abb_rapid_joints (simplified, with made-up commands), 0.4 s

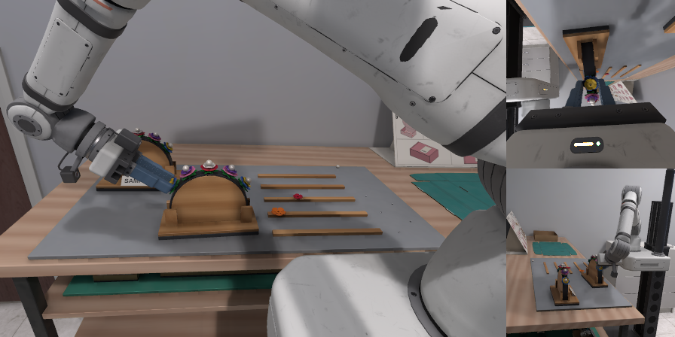R joints -61 56 78 -27 94 -22, 390 382 116, 6 -81 -59, 100 7 1, 29. Torso joints 538. Base. Camera -102 277 367, 91 -12 -41, -10 -99 5
MoveAbsJ [-60.7,56.4,77.9,-26.8,94.2,-22.5], v10, fine, tool0;
g_MoveTo 29.4;
Set_torso [537.8];
Set_base [0.0,0.0,0.0];

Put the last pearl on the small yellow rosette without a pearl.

MoveAbsJ [-61.1,56.4,75.8,-26.3,95.8,-23.2], v40, fine, tool0;
g_MoveTo 21.4;
